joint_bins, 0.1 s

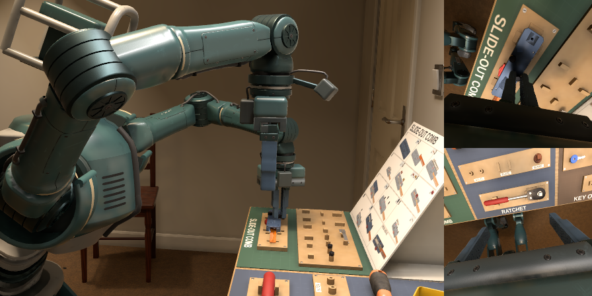R joints 144 39 -117 95 -50 98 -132, 414 -202 251, 0 0 -100, 0 -100 0, 110. L joints 113 56 -113 104 102 -84 -32, 454 279 42, 0 0 -100, 97 23 0, 9. Torso joints 255. Base. Camera 403 -1007 432, -7 98 -18, 100 8 2

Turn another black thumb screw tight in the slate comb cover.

128 128 128 128 128 128 128 255 124 128 133 128 126 125 82 1 128 128 128 128
